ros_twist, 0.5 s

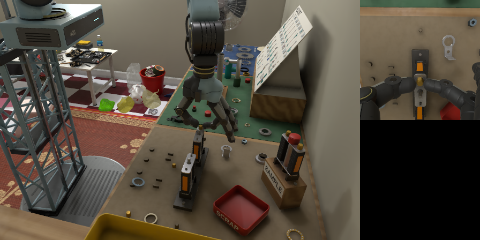R 617 -206 883, 0 0 -100, 98 -18 0, 12, tips 0 -19 158, 30 103 173, 0 16 160, -30 102 173. Base. Camera 635 -916 1359, -10 84 -54, 99 12 0

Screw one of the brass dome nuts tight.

twist: {linear: {x: -0.001, y: 0.002, z: 0.000}, angular: {x: 0.00, y: -0.01, z: 1.65}}
gripper: {position: 0.003}
thumb: {thumb_x: 0.000, thumb_y: 0.011, thumb_z: 0.000}
index: {index_x: 0.000, index_y: 0.036, index_z: -0.028}
middle: {middle_x: 0.000, middle_y: -0.010, middle_z: 0.000}
ring: {ring_x: 0.000, ring_y: 0.036, ring_z: -0.028}
cmd_vel: {linear: {x: 0.000, y: 0.000}, angular: {z: 0.000}}
